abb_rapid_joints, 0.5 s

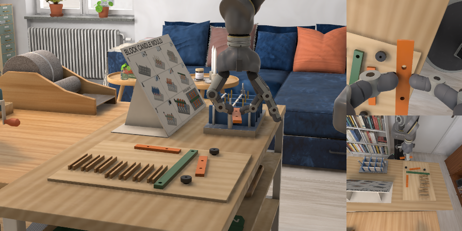R joints -66 13 -54 133 4 47 147, 417 100 904, 0 1 -100, -93 -36 0, 14, tips 0 -21 158, 30 98 174, 0 17 160, -30 103 173. Torso joints 697. Camera -26 1428 1264, 41 -87 -26, -90 -43 -1
MoveAbsJ [-65.9,12.5,-53.9,133.2,4.0,46.9,147.2], vmax, fine, tool0;
g_MoveTo 14.3;
Set_thumb [0.0,-20.5,158.0];
Set_index [30.3,98.3,174.0];
Set_middle [0.0,17.0,160.1];
Set_ring [-30.3,102.5,172.8];
Set_torso [696.8];

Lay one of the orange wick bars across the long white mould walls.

MoveAbsJ [-48.0,13.1,-51.7,128.6,1.0,51.8,109.9], vmax, fine, tool0;
g_MoveTo 0.6;
Set_thumb [0.0,-15.1,155.3];
Set_index [30.3,94.4,176.6];
Set_middle [0.0,8.7,155.9];
Set_ring [-30.3,95.6,175.6];
